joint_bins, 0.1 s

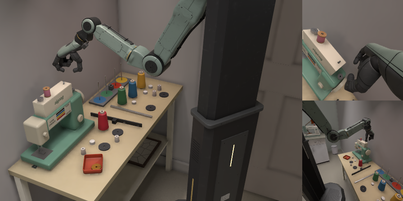R joints -33 21 93 14 -80 -21, 560 391 328, 0 0 -100, 56 83 0, 23, tips 22 27 129, 22 86 131, 8 53 89, -13 49 80. Torso joints 841. Base. Camera -918 764 1102, 74 -41 -54, -48 -88 0

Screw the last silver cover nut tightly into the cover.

129 127 123 129 134 126 50 128 128 128 128 128 128 128 128 128 128 128 128 128 128 128 128
